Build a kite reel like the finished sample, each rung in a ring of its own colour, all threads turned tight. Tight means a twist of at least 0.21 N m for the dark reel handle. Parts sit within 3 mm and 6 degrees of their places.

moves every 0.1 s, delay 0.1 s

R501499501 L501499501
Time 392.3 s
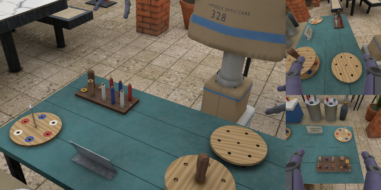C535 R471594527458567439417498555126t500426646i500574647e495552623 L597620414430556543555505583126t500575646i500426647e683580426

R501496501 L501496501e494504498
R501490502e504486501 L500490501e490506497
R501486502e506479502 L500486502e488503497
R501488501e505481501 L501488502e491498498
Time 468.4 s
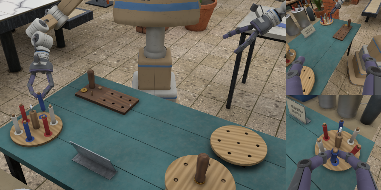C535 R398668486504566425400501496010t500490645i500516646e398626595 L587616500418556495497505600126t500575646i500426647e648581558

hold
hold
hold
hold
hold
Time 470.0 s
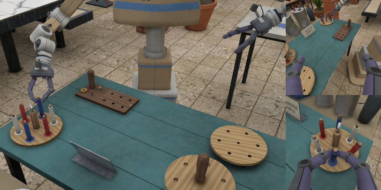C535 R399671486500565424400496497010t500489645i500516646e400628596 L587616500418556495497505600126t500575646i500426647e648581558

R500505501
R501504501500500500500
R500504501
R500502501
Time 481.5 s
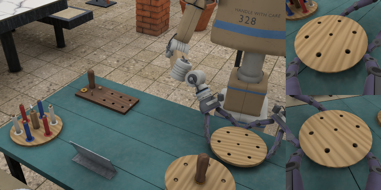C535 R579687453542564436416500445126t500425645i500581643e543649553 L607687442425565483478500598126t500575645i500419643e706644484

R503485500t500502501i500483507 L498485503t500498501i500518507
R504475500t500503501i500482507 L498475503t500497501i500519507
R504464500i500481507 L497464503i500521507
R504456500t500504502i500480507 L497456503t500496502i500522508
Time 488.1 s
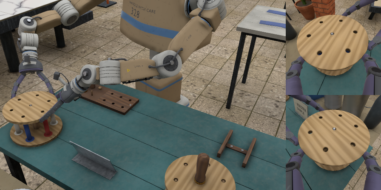C535 R393666487516565426402500479126t500426646i500575646e415613581 L416666465425565510513501599126t500573646i500426646e523623471

R510502497 L498503507
R510502498 L498502508
R510502498t500518505 L498502508
R510502498 L498503508
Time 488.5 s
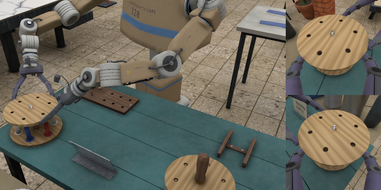C535 R393668487516565426402500479126t500426646i500575646e416614580 L416668465425565510513501599126t500573646i500426646e523623472

R510502497 L498502507
L498500508t500487504
R510497498 L498498508
R510497498499498500500
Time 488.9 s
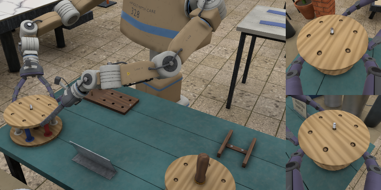C535 R392670486516565425402500479126t500426646i500575646e416613579 L416669465425565510513500599126t500573646i500426646e523624472

hold
Rt500517505i500453507 L499497508t500489504
R506497502 L503498504
R501497507i500454507 L508498499i500546506
R496497517 L518497495i500543506
R493497526i500463504 L527496494t500492503i500535504
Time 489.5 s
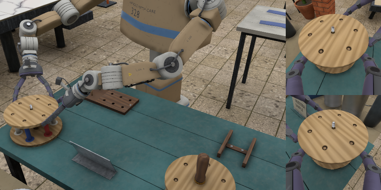C535 R391669489516564425402500479119t500429647i500564650e415613581 L418669463424565510514501599113t500569648i500440650e527625470

R498491532t500510503i500475502 L533492498t500497501i500521502e527509486
R505484535t500495499i500499500 L535485505t500508497i500499500
R509478529t500486496i500531496 L528479510t500510496i500469496
R509475519t500486495i500537494 L518475509t500509497i500463494
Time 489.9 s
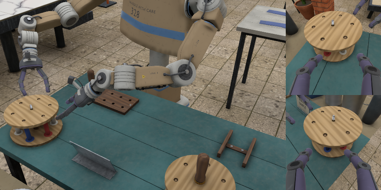C535 R390665501516564425402499478083t500438650i500537654e412622597 L432665464424564511515501599088t500568649i500463654e539630465

R506481510t500490496i500531493 L510481506t500506498i500470493
R503491504 Lt500503499i500484495
hold
Rt500499500i500503499
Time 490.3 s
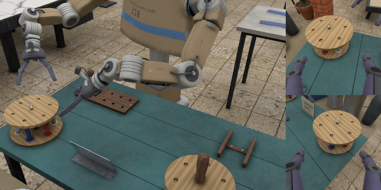C535 R391659505517564425402500478126t500425646i500572647e411622599 L435659465424564511515501599126t500575646i500428647e540629464

Rt500500501 Lt500499500
hold
Rt500501500 Li500499500
R503498501
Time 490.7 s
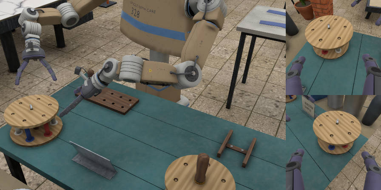C535 R391659505517564425403500478126t500425646i500574647e411622599 L435659465424564512515500599126t500574646i500427647e540629464

hold
hold
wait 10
R502497501 L501497500
R502494501e499493498 L501494501e497495501
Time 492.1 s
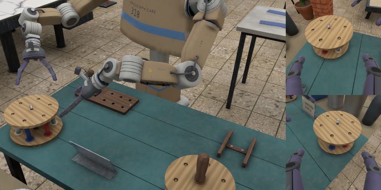C535 R392659505517564425403500478126t500425646i500574647e411622599 L435659465424564512515500599126t500574646i500426647e540629464

R501489500e500488497 L501489501e496491503
R501483500e500483497 L501483501e496487504
R502479501e500480497 L502479500e496483504
R502475501e500477497 L502475501e495480504
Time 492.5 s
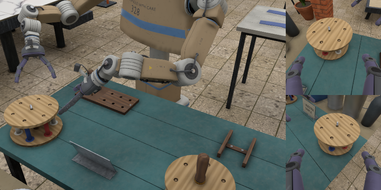C535 R392654505517564425403500478126t500425646i500574647e411616599 L435654465424564512515500599126t500574646i500426647e539624466

R502474501e500476496 L501474501e495479503
R502476501e500476497 L501476500e496478502
R502479501e500477497 L501479501e497479502
R502479501e500477497 L501478501e497479502
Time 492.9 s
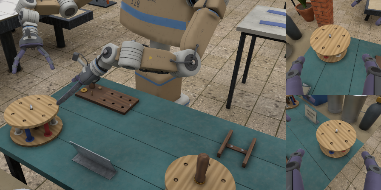C535 R392644505517564425403500478126t500425646i500574647e411607599 L435644465424565512515500599126t500574646i500426647e538616467

R502478501e500478497 L502478501e497479502
R502477501e500477497 L502477501e497479502
R502478501e500477497 L501479501e497479502
R502478501e500477497 L501478500e497478502
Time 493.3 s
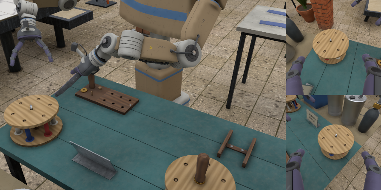C535 R392635505517564425403500478126t500425646i500574647e412598599 L435635466424564512515500599126t500574646i500426647e537607468

R502478501e500477497 L502478500e497478502
R502478500e500477497 L502478501e497479502
R502478500e500477496 L502478501e497479501
R502478501e500477497 L502479501e497479501
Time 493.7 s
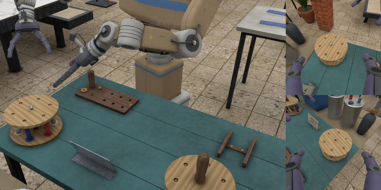C535 R392626505517564425403500478126t500425646i500574647e412589598 L435626465424564512515500599126t500574646i500426647e537599468

R502479501e500477497 L501479501e497479502
R502477501e500476497 L501477500e497478502
R502477501e500477497 L502477500e497478501
R502477501e500477497 L502478501e497478501
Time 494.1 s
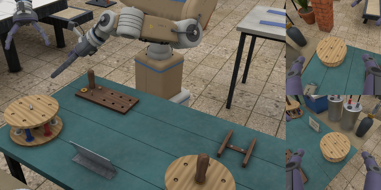C535 R392617505517564425403500478126t500425646i500574647e412580598 L435617465424564512515500599126t500574646i500426647e537590469

R502480501e500478497 L502480501e497480502
R502482501e501478497 L501481500e497481503
R502487501e501482497 L501487501e498484503
R502491500e501488497 L502492501e498491502
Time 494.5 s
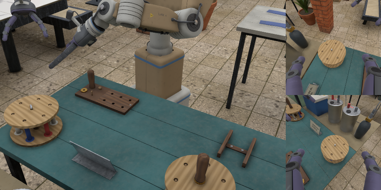C535 R392609505517564425403500478126t500425646i500574647e412572598 L434609465424564512515500599126t500574646i500426647e537583471

hold
hold
hold
hold
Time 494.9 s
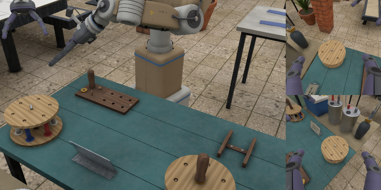C535 R392608505517564425403500478126t500425646i500574647e412571598 L435608465425565512515500599126t500574646i500426647e537582471

hold
B500500505
B499499514
B499498525
B498498535
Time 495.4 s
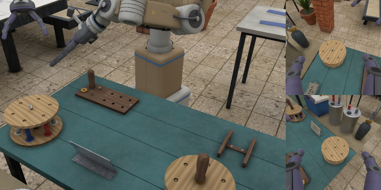C535 R394608501519564426403500475126t500425646i500574647e411571594 L438608463424565509513500599126t500574646i500426647e541582472

B498498544
B497497553
B497496560
B497496566
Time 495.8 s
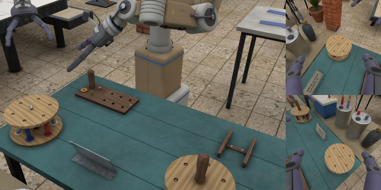C535 R405608485530564429408500461126t500425646i500574647e409571578 L454608453424565498498500600126t500574646i500426647e556582477

B497496571
B496496576
B496495579
B496495580
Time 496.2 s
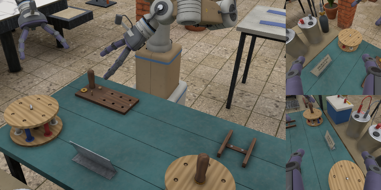C535 R426608463544564437418500442126t500425646i500574647e410571555 L481608443426565482477500597126t500574646i500426647e576582489

B496496581
B496496579
B496495575
B496496571
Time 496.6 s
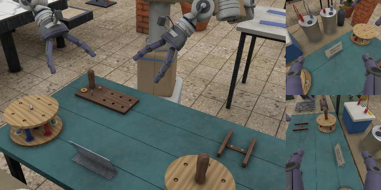C535 R455608446558564450435500424126t500425646i500574647e417571531 L513608439432564465454500589126t500574646i500426647e593582506

B497496565
B497496559
B497497550
B498498543
